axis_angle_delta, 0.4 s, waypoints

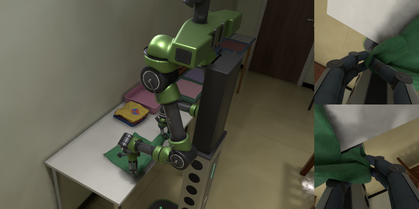R 203 -218 102, -29 -14 -95, -24 -95 22, 0, tips 0 -4 146, 12 5 148, -12 4 146. L 205 170 102, -28 14 -95, 35 -91 -24, 0, tips 0 10 144, 12 -5 147, -12 -4 146. Base. Camera -393 1144 1328, 38 -74 -55, -86 -50 8

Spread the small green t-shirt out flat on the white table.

right position: -1.4 0.0 -4.0; rotation: -0.34 -0.79 -0.51 0.1; thumb: 0.0 2.5 -1.5; index: 0.0 -2.1 -1.2; middle: 0.0 -1.8 -1.0
left position: -1.5 0.0 -4.0; rotation: -0.17 -0.07 -0.98 1.7; thumb: 0.0 -2.2 -1.2; index: 0.0 1.8 -1.0; middle: 0.0 1.7 -1.0
base: 0.0 0.0 0.0
